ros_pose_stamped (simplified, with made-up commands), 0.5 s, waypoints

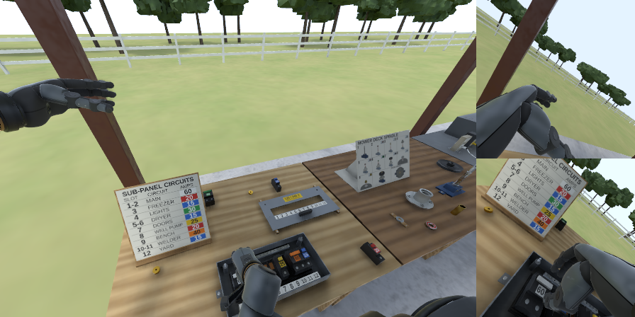R 345 -102 111, 0 -1 -100, 100 -1 0, 41, tips 16 16 123, 26 73 125, 6 73 124, -14 43 57. L 587 138 640, 19 -94 -27, -98 -18 -5, 96, tips 17 13 122, 29 -106 123, 6 -107 125, -18 -107 121. Base. Camera 133 -25 767, 76 -24 -61, -30 -95 0
right_pose: {position: {x: 0.3446, y: -0.1015, z: 0.1115}, orientation: {x: 0.710, y: 0.704, z: -0.002, w: 0.003}}
right_gripper: {position: 0.0407}
right_thumb: {thumb_x: 0.0163, thumb_y: 0.0161, thumb_z: 0.1234}
right_index: {index_x: 0.0259, index_y: 0.0732, index_z: 0.1248}
right_middle: {middle_x: 0.0056, middle_y: 0.0735, middle_z: 0.1243}
right_ring: {ring_x: -0.0135, ring_y: 0.0425, ring_z: 0.0570}
left_pose: {position: {x: 0.5866, y: 0.1376, z: 0.6405}, orientation: {x: 0.602, y: -0.522, z: 0.477, w: 0.372}}
left_gripper: {position: 0.0960}
left_thumb: {thumb_x: 0.0168, thumb_y: 0.0126, thumb_z: 0.1220}
left_index: {index_x: 0.0291, index_y: -0.1060, index_z: 0.1235}
left_middle: {middle_x: 0.0056, middle_y: -0.1069, middle_z: 0.1246}
left_ring: {ring_x: -0.0180, ring_y: -0.1070, ring_z: 0.1210}
base: {forward: 0.0000, left: 0.0000, turn_left: 0.000}

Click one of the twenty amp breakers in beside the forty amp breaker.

right_pose: {position: {x: 0.3212, y: -0.2905, z: 0.1271}, orientation: {x: 0.699, y: 0.715, z: -0.001, w: 0.002}}
right_gripper: {position: 0.0684}
right_thumb: {thumb_x: 0.0163, thumb_y: 0.0041, thumb_z: 0.1234}
right_index: {index_x: 0.0269, index_y: 0.0892, index_z: 0.1248}
right_middle: {middle_x: 0.0056, middle_y: 0.0895, middle_z: 0.1243}
right_ring: {ring_x: -0.0131, ring_y: 0.0400, ring_z: 0.0666}
left_pose: {position: {x: 0.5868, y: 0.1369, z: 0.6404}, orientation: {x: 0.602, y: -0.522, z: 0.477, w: 0.372}}
base: {forward: -0.0001, left: 0.0000, turn_left: 0.000}
